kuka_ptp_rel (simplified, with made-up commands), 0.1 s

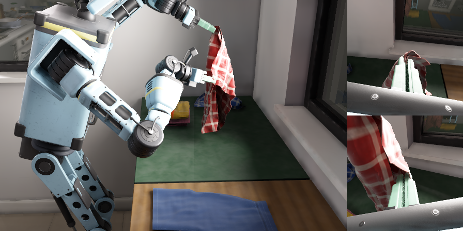R joints 64 25 -49 125 14 -74 36, 536 -39 1103, 85 40 -36, 46 -88 11, 2. L joints 147 24 -103 111 63 -76 85, 544 56 1285, 87 -3 -49, -9 -99 -9, 2. Torso joints 475. Base. Camera 301 -1441 1533, 6 92 -38, 100 -6 0

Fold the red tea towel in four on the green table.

R: PTP_REL {A1 0.40, A2 2.03, A3 0.69, A4 0.51, A5 3.49, A6 1.30, A7 -1.86}
R: GRIP(0.0)
L: PTP_REL {A1 -0.39, A2 1.49, A3 0.04, A4 1.09, A5 -0.25, A6 2.21, A7 -2.25}
L: GRIP(0.0)
SET_torso({t1 1.1})
